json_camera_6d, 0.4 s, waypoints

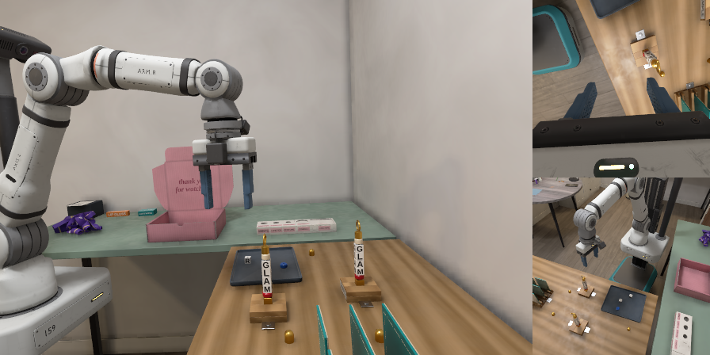R -73 47 600, 5 99 11, 96 -2 -28, 70. Camera 329, -6 -99 -11
{"arm": {"position": [-0.073, 0.047, 0.600], "rotation": [0.275, -0.123, 0.954, 0.960, -0.022, -0.279], "gripper": 0.070}}

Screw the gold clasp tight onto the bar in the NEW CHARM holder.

{"arm": {"position": [-0.089, 0.043, 0.604], "rotation": [0.274, -0.124, 0.954, 0.960, -0.018, -0.279], "gripper": 0.070}}
